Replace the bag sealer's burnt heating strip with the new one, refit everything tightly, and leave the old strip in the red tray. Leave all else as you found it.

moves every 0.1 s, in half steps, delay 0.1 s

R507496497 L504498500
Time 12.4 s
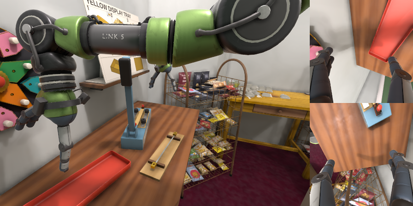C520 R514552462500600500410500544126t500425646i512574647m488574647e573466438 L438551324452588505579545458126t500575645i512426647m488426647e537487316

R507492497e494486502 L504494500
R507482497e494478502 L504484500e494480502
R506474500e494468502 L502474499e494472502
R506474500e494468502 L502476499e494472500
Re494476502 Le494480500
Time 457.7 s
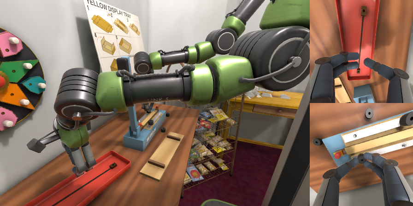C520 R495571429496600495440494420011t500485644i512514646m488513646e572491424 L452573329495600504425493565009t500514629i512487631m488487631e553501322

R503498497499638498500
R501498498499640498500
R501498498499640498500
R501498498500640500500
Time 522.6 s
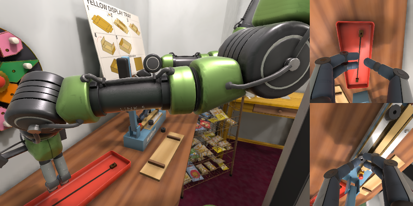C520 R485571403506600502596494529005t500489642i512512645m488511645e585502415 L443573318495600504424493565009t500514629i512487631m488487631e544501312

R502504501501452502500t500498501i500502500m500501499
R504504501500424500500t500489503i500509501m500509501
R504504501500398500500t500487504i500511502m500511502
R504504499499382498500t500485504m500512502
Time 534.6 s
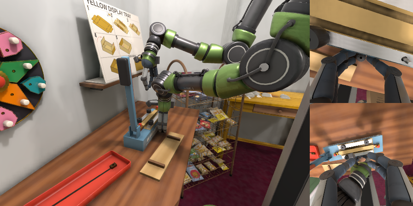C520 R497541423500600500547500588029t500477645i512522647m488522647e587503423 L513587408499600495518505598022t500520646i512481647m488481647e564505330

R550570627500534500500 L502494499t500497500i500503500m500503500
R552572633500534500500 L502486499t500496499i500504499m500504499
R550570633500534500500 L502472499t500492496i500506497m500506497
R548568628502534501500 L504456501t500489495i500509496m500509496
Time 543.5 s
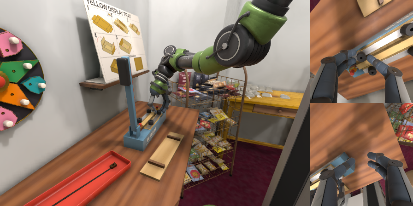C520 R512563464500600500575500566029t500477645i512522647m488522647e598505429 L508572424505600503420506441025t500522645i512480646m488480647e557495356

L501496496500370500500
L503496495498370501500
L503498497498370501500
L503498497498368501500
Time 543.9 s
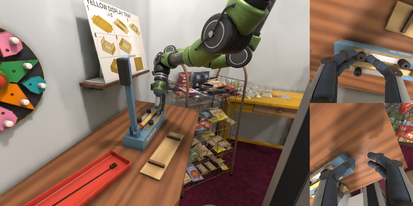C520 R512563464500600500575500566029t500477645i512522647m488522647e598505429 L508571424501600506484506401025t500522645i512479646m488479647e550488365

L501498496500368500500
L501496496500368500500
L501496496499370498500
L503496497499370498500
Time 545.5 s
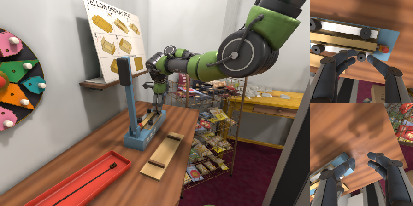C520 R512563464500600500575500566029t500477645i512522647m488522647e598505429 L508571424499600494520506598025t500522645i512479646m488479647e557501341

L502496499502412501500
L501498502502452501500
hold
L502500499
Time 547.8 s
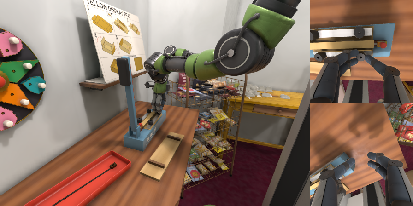C520 R512563464500600500575500566029t500477645i512522647m488522647e598505429 L509571424496600495557507582014t500517645i512486646m488486646e554500344

L501498496499636498500
L501498496499636498500
L499498496498636499500
L499498496498636499500
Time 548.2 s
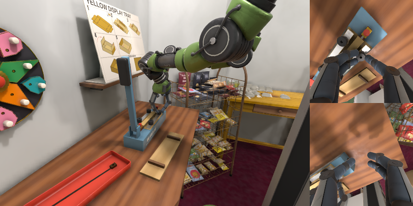C520 R512563464500600500575500566029t500477645i512522647m488522647e598505429 L509571424494600499598506516013t500517645i512486646m488486646e547494353

L499498496498636499500
L499498496498636499500
L499498496498636499500
L499498496498636501500
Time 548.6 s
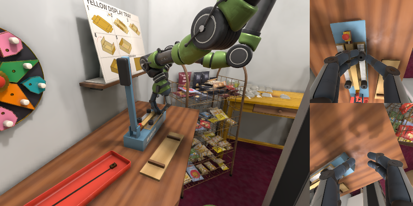C520 R512563464500600500575500566029t500477645i512522647m488522647e598505429 L509571424496600504581506441013t500517645i512486646m488486646e543486364

L499498498498636501500
L499498498498638501500
L499498498498638501500
L499498498501638502500
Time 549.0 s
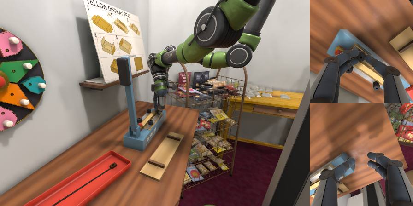C520 R512563464500600500575500566029t500477645i512522647m488522647e598505429 L508571424500600506514505401013t500517645i512486646m488486646e546485367

L499498498501636502500
L499498498501636502500
L500498500499636504500
L500498500501638504500
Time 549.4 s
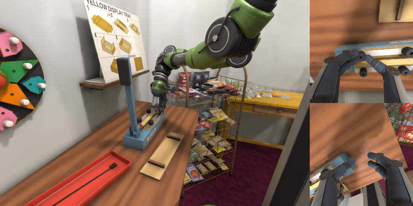C520 R512563464500600500575500566029t500477645i512522647m488522647e598505429 L508571424505600504439506421013t500517645i512486646m488486646e553492361

L500498500501638504500
L502498499501638502500
L502500499501636502500
L502500499502636501500
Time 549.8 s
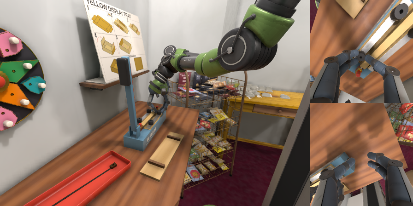C520 R512563464500600500575500566029t500477645i512522647m488522647e598505429 L508571424507600500401507490013t500517645i512486646m488486646e559498351

L502500499502636501500
L501498498503616503500
L501498498503574503500
hold
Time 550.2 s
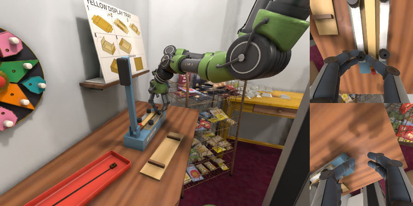C520 R512563464500600500575500566029t500477645i512522647m488522647e598505429 L508571424505600496420506559013t500517645i512486646m488486646e562502342

hold
hold
Lt500492497i500503499m500504499
Lt500494498m500503499
L501498498500492500500t500498500i500501500m500502500
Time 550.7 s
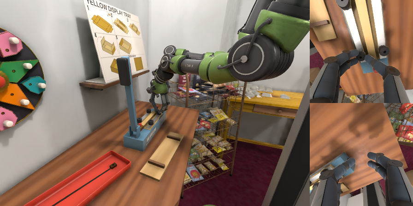C520 R512563464500600500575500566029t500477645i512522647m488522647e598505429 L508571424504600496425506566014t500516645i512485646m488485646e562503340

L501500496500482500500t500501500i500499500m500500499
L501500496500454500500t500502500i500498500m500499500
L501500496500426500500t500503500i500497500m500497500
L501500496500398500500t500503500i500496500m500496500
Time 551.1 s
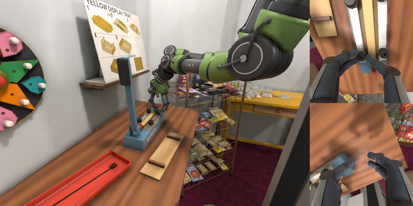C520 R512563464500600500575500566029t500477645i512522647m488522647e598505429 L508571424505600497415506553018t500519645i512484646m488484646e562502341

L501498498501382502500
L499498498501372502500t500502500
L499498498501370502500
L499498498501368502500
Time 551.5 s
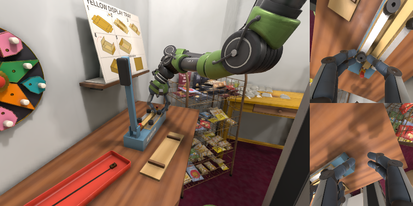C520 R512563464500600500575500566029t500477645i512522647m488522647e598505429 L508572424506600501401506487023t500521645i512481646m488480646e560500348

L501498498499368502500i500499500m500499500
L503498497498368501500
L503496495498370501500
L501496496500370500500
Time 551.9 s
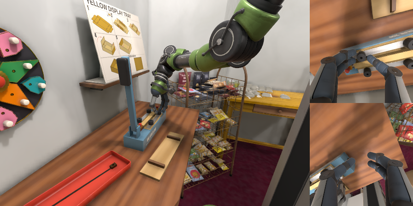C520 R512563464500600500575500566029t500477645i512522647m488522647e598505429 L508572424503600505439506421025t500522645i512480646m488480646e555494359

L501496496500370500500i500499500
L501496498500368500500m500499500
L503496497498368499500
L503496497499368498500
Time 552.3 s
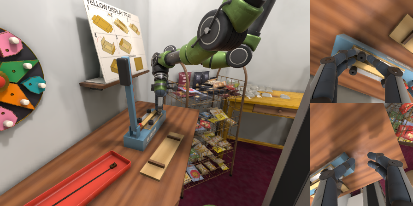C520 R512563464500600500575500566029t500477645i512522647m488522647e598505429 L508572424499600506511506401025t500522645i512479646m488479646e548487366

L503498497499370498500
L501498498500370500500
L501498498500370500500
L501498498500368500500
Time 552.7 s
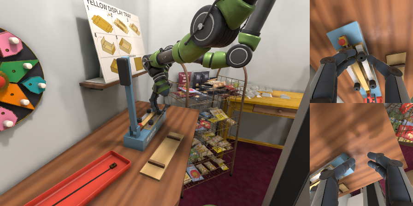C520 R512563464500600500575500566029t500477645i512522647m488522647e598505429 L509572424495600503577506437026t500522645i512479646m488479646e543484366

L503498495499368498500
L501498498501368498500
L501498498502368499500
L501498498502370499500
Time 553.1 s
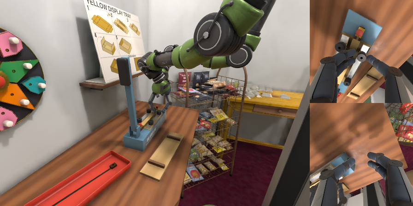C520 R512563464500600500575500566029t500477645i512522647m488522647e598505429 L508572424494600499599506509026t500522645i512479646m488479646e544490358

L501498498502370499500
L503498497502370499500
L504498499502368499500
L501498498500368500500
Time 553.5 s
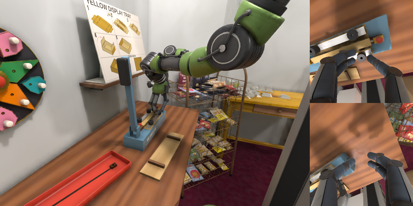C520 R512563464500600500575500566029t500477645i512522647m488522647e598505429 L508572424496600495565506576026t500522645i512479646m488479646e551497348

L502498499501370502500
L500498500502372501500
L500498500502376501500
L500498500504408501500
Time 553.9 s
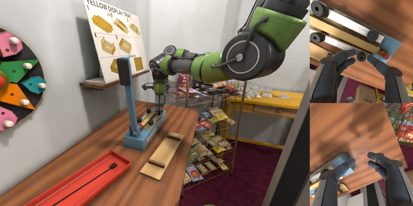C520 R512563464500600500575500566029t500477645i512522647m488522647e598505429 L508572424500600493493507600026t500522645i512479646m488479646e558502341

L502498501502448501500
L502498499
hold
L501498498
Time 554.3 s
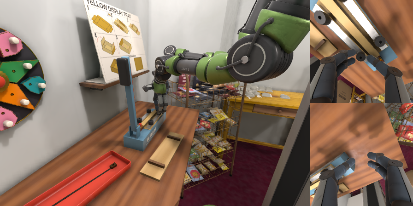C520 R512563464500600500575500566029t500477645i512522647m488522647e598505429 L508571424502600495463505593026t500522645i512479646m488479646e561503339

hold
Lt500495500i500504500m500504500
L501498498
L501496498500508500500t500495500i500504500m500504500
L501496498500532500500t500495500i500504500m500505500
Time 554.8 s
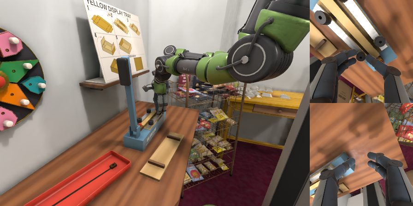C520 R512563464500600500575500566029t500477645i512522647m488522647e598505429 L508571424502600495463505593019t500518646i512482646m488482646e561503339

L503498497500560500500t500501500i500504500
L503500497500594500500t500496499i500502500m500502500
L503500497500616500500t500485493i500509496m500509496
L503498497501630498500t500474487i500516493m500516493
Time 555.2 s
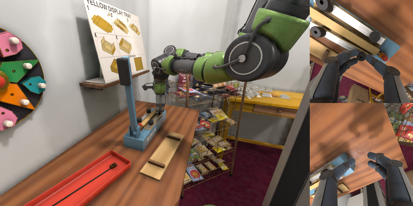C520 R512563464500600500575500566029t500477645i512522647m488522647e598505429 L508571424500600494500506600016t500518646i512485646m488485647e559502340

L503498497501636498500t500471484i500518491m500518491
L503498497501636498500i500518492m500518492
L503498495502636499500m500519492
L500498494499636498500t500474486
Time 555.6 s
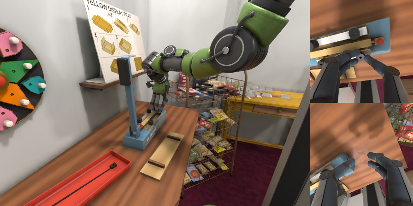C520 R512563464500600500575500566029t500477645i512522647m488522647e598505429 L509571424496600496571506570011t500515644i512488645m488486645e552498346

L500498494499636498500
L498500494498636499500
L500504494498636499500t500481490i500515493m500517492
L498504494498636501500
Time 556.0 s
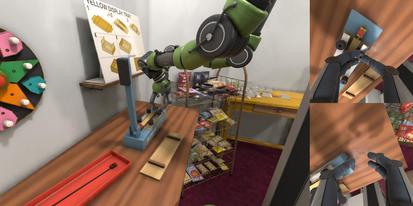C520 R512563464500600500575500566029t500477645i512522647m488522647e598505429 L509571424494600501600506498005t500510642i512489645m488487645e545491356

L498504494498636501500t500479489i500516492m500518491
L496504495498636501500
L496504495498636501500
L496504495499636502500
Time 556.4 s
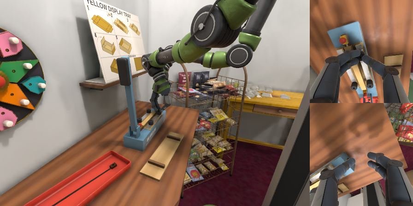C520 R512563464500600500575500566029t500477645i512522647m488522647e598505429 L509571424497600504568505427005t500510642i512489645m488487645e543485365

L495504497499636502500
L495504497501636502500
L496504499501636502500
L496504499501638504500
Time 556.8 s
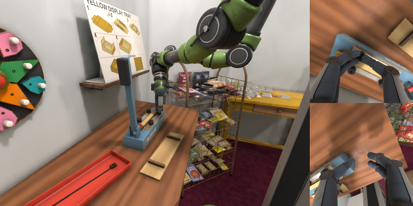C520 R512563464500600500575500566029t500477645i512522647m488522647e598505429 L509571423502600505496505400005t500510642i512489645m488487645e547486367

L496504501501638504500
L498504501501638504500
L499504502501636504500
L499504502503636503500
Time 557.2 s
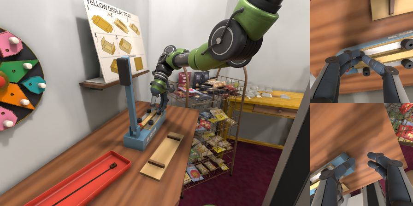C520 R512563464500600500575500566029t500477645i512522647m488522647e598505429 L508571423505600503425506434005t500510642i512489645m488487645e555493359

L501504502502636501500
L501504502502638501500
L502504501502638501500
L502504501502638501500
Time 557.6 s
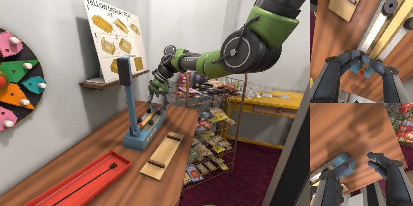C520 R512563464500600500575500566029t500477645i512522647m488522647e598505429 L508571424506600498400506508005t500510642i512489645m488487645e560500348

L502504501502620501500
L502504501502578501500
hold
hold
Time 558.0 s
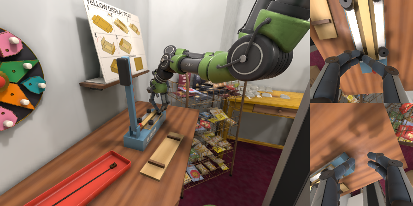C520 R512563464500600500575500566029t500477645i512522647m488522647e598505429 L508571424504600495424506564005t500510642i512489645m488487645e562502341

hold
L504504499502500499500
L502498499500500500500
hold
hold
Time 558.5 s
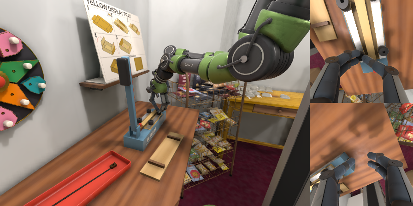C520 R512563464500600500575500566029t500477645i512522647m488522647e598505429 L508571424504600495425506566005t500510642i512489645m488487645e562503340

hold
L501500498502498499500
L501502498502492499500t500483491i500514493m500516493
L503504497502478499500t500495498i500504498m500506497
L503504497500450500500t500508503i500493501m500495501
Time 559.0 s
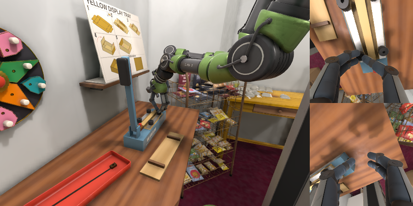C520 R512563464500600500575500566029t500477645i512522647m488522647e598505429 L508571424504600496424506565005t500510642i512489645m488487645e562503340

L503504497500422500500t500513504i500490502m500492502
L503504497500396500500t500515504i500488502m500491502
L501506496500380500500t500516504i500492501m500494501
L498506494501372502500t500514504i500497501m500498500
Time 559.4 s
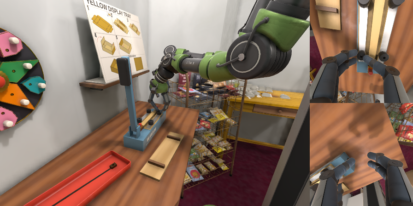C520 R512563464500600500575500566029t500477645i512522647m488522647e598505429 L508570424506600498406506532017t500515643i512481646m488481647e562501343

L497500497499368502500t500506501
L501498496499368502500t500501501i500501500
L503498495498368501500t500499500
L503498495498368501500t500498500
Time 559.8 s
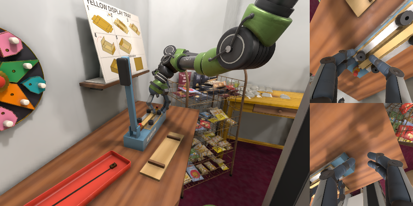C520 R512563464500600500575500566029t500477645i512522647m488522647e598505429 L508571424505600503410506458031t500527646i512478647m488478647e558497353

L501498496498368501500t500498500
L499496498498370501500t500497500
L501496498500370500500t500498499
L503498497500370500500
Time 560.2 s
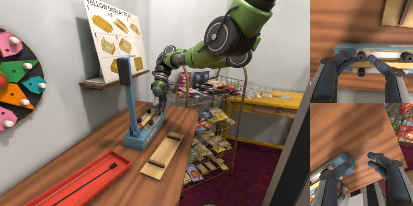C520 R512563464500600500575500566029t500477645i512522647m488522647e598505429 L508572424502600505465505406028t500524646i512478647m488478647e552490363

L503498495500368500500
L501498496499368498500
L501496498499368498500
L501496498499370498500
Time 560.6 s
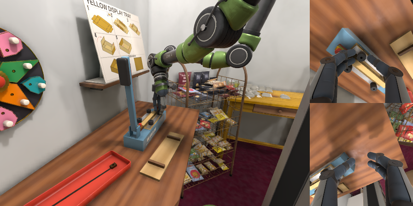C520 R512563464500600500575500566029t500477645i512522647m488522647e598505429 L509572424497600505541506409027t500523645i512478647m488478647e545484367

L501496498500370500500
L503498497500370500500
L503498497500368500500
L503498497502368499500
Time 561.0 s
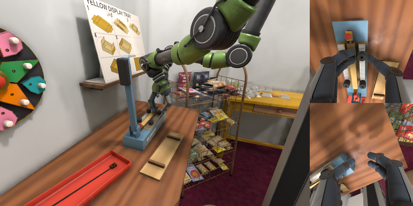C520 R512563464500600500575500566029t500477645i512522647m488522647e598505429 L508571424494600502593506463027t500523645i512478647m488478647e543487362

L501498498502368499500
L501498498502368499500
L501498498502368499500
L502500499502370499500
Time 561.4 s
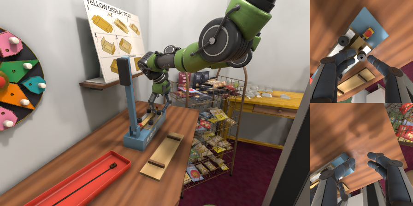C520 R512563464500600500575500566029t500477645i512522647m488522647e598505429 L508571424494600497592506539027t500523645i512478647m488478647e547494352

L502500499502370499500
L501498498502370499500
L501498498502370501500
L501498498502370501500
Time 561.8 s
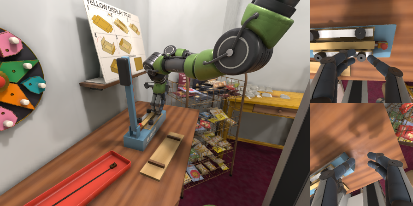C520 R512563464500600500575500566029t500477645i512522647m488522647e598505429 L508572424498600494538506592027t500523645i512478647m488478647e555500343

L500498500502378501500
L501498502502412501500
L501498502502452501500
hold
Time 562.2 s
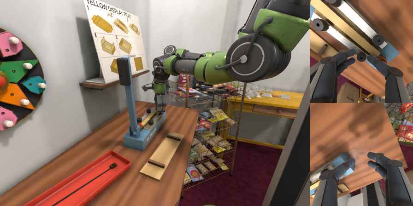C520 R512563464500600500575500566029t500477645i512522647m488522647e598505429 L508571424502600494470506595027t500523645i512478647m488478647e560503339

hold
hold
hold
L503496497t500496500i500505500m500506500
L503496497500504500500
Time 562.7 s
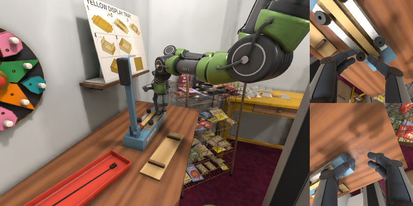C520 R512563464500600500575500566029t500477645i512522647m488522647e598505429 L508571424502600495462505592027t500523645i512478647m488478647e561503339

L503496497500524500500t500496500i500505500
L503498497500552500500t500496500i500505500m500505500
L503498497499586498500t500496500i500504500
L501500498499614498500t500496499i500503499m500504499
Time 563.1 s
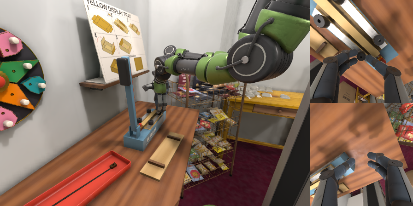C520 R512563464500600500575500566029t500477645i512522647m488522647e598505429 L508571424501600495474505596018t500519645i512484647m488484647e560503339

L504500499500630500500t500486494i500510496m500510496
L502500499502638499500t500476488i500516492m500517492
L503500497502638499500t500475487i500517492m500519491
L501498496501638498500t500475487i500518492m500521491
